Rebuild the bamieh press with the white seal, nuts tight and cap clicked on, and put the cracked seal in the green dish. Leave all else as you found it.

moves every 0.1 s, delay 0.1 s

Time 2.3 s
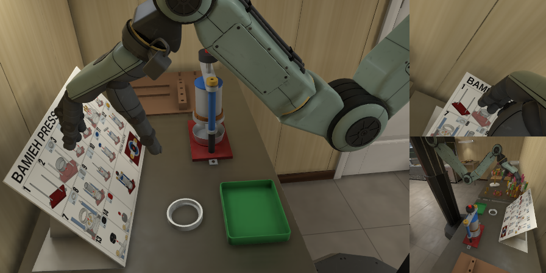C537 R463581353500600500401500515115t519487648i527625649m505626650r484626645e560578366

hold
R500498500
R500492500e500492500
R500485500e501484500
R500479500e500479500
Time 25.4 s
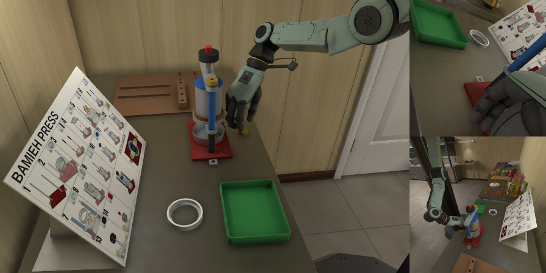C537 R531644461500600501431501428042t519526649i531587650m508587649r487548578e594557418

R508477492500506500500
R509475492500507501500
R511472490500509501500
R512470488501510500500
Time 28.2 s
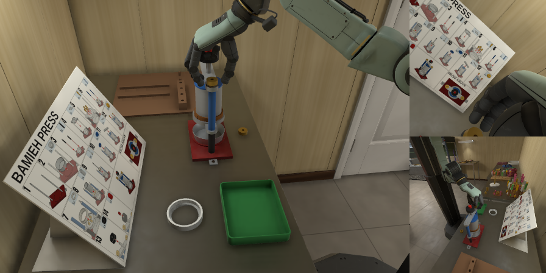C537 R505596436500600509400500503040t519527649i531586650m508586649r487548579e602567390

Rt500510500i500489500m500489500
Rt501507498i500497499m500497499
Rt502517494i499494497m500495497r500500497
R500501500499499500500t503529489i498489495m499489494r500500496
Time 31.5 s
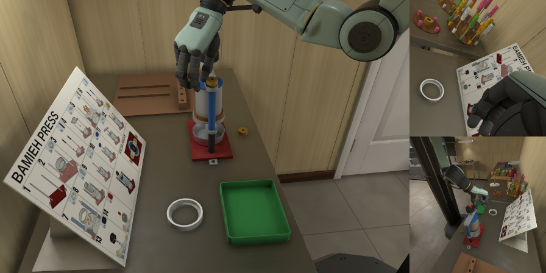C537 R496596432494600505441500419031t516530648i531579649m508580649r487552568e581557407

R510500484500504500500t504497501i500505501r500497508
R516501491499505500500t505496501r500499506
R519501499499505500500t506494501r500499504
R517502508499505499500t505492501
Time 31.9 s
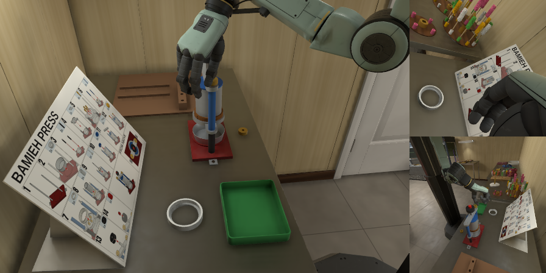C537 R500596426494600505437500423034t519533647i531585650m508586650r487549577e585560402

R512502516499504499500t502490502
R504501520500504500500t499490502r500500501
R496500520500504500500t496491502
R487500516500504499500t494494501
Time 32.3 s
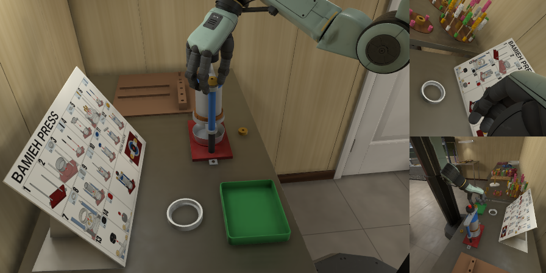C537 R504596432495600505432500427043t526524649i531585650m508586650r487548579e589561403

R481500509500504499500t493498500
R481500499t494502499
R485500490t496506499
R492500484t498507499
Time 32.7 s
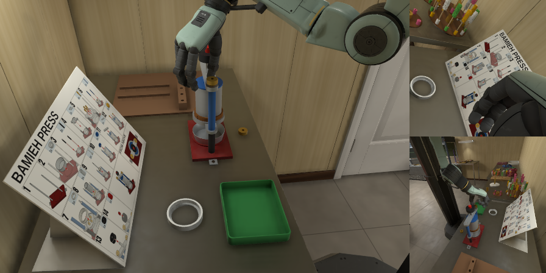C537 R496596434496600505429500430048t517518649i531585650m508586650r487548580e584558406

R499499481t501509499
R508500482t505510499
R516501486499501500500t509508500
R520501494t512502501
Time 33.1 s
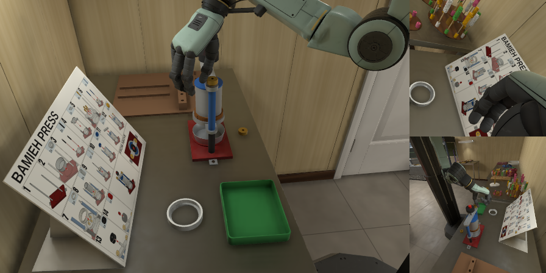C537 R496595428495600505429500429036t511530647i531585650m508586650r487548580e584559403

R521501504499501499500t511497502
R516501513t507493502
R508502519t503491502
R498502520t498490502
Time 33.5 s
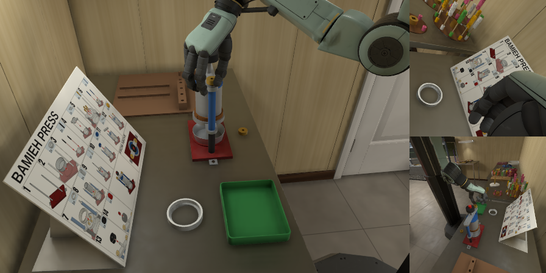C537 R504595430496600504429500430034t528532648i531585650m508586650r487548580e589561402

R490501517t495490501
R484500511500500500500t491493500
R480500503t490500499
R482500493t490505499
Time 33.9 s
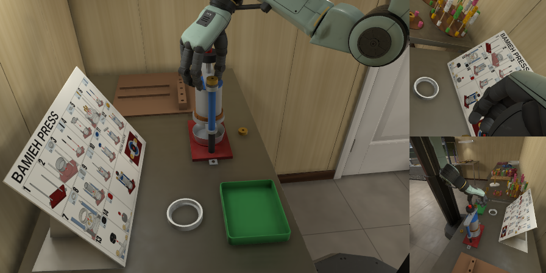C537 R498596435497600503428500430051t522516649i531585650m508586650r487548580e584558407

R488500485500500500500t493509499
R497499481t498511499
R505499481t503511500
R514500485t507509500
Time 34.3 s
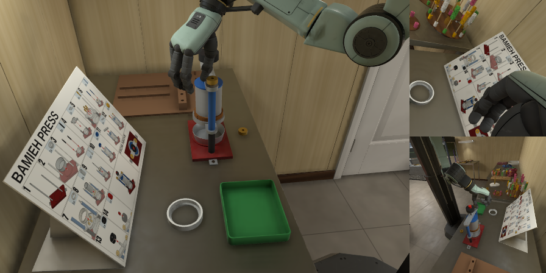C537 R495595430497600504429500430043t510524648i531585650m508586650r487548580e583558405

R520501492499500499500t509504501
R520502502t510498501
R517502511t508494502
R510501517t505490502
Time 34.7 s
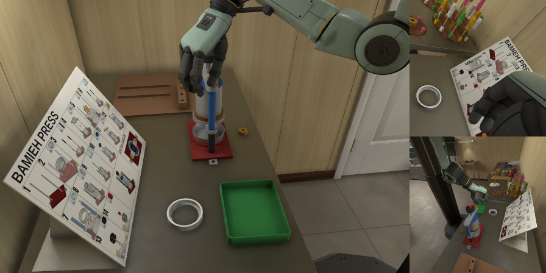C537 R502595428497600503429500429029t523537647i531585650m508586650r487548580e588561402

R502501521t500487502
R492501519t495487501
R485500514t490489501
R481500505500500500500t489496500
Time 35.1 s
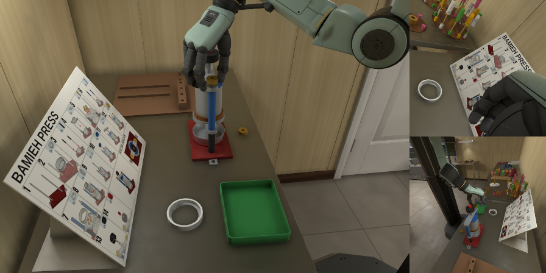C537 R501595435498600503429500430048t526519649i531585650m508586650r487548580e585559406

R481500496t490503499
R486500487500500500500t493507499
R494499482t497509499
R504499481500500500500t501510499
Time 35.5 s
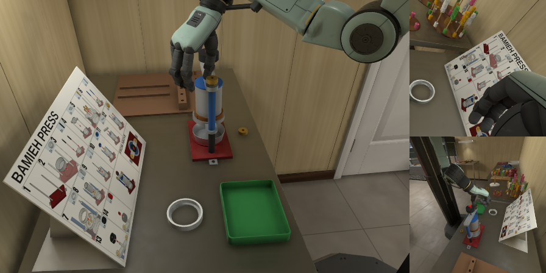C537 R495595432498600502429500430049t513518649i531585650m508586650r487548580e582557407

R511500484t506510500
R517501490499501499500t510506501
R521502498t512500501
R519502508t511495502
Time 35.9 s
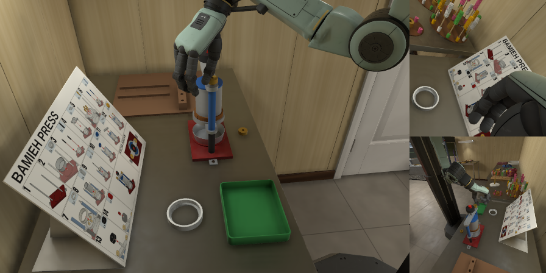C537 R499595426498600502429500430031t514536647i531585650m508586650r487548580e585560403

R514502516499500500500t507490502
R505501520499499499500t502488502
R495501520500497499500t497487502
R487500514500496500500t494490501
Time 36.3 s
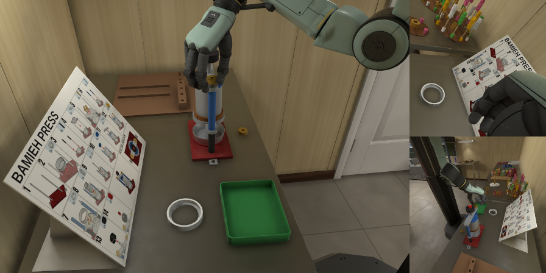C537 R503595432499600501430500429038t529529649i531585650m508586650r487548580e587560404

R482500506500496500500t491495500
R482500496500496500500t491501500
R485499489500496500500t492506499
R493499483500496500500t496510499
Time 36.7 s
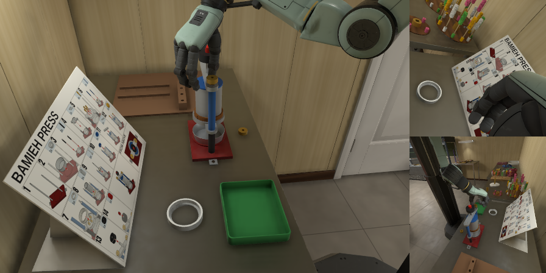C537 R497595434499600501434500425050t518517649i531585650m508586650r487548580e581556409

R502500480500496500500t500510499
R511501483499496500500t503507500
R517501488499496500500t505503500
R521501498499497499500t506499501
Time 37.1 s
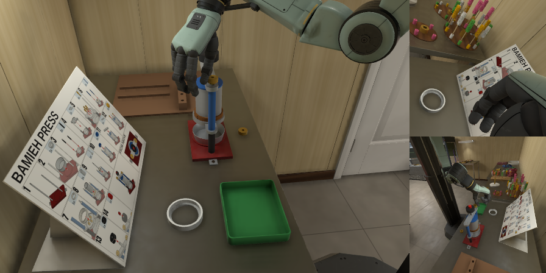C537 R498595426499600501440500420034t515532648i531585650m508586650r487548580e582558405

R520501507500497499500t506495501
R514501514500497500500t503491502
R508501519499497500500t500489502
R503501521t496489501
